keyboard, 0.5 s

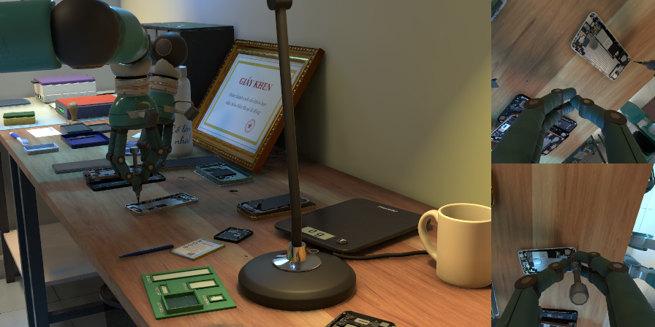R -201 315 1174, 0 100 0, -81 0 -59, 4, tips 0 -11 145, 12 10 146, -12 11 145. L -202 334 1325, -20 95 -24, -33 -29 -90, 0, tips 0 5 144, 12 -4 146, -12 -4 145. Base. Camera 391, -1 25 97, 100 2 0

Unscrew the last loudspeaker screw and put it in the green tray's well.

R> s2 e47 x4
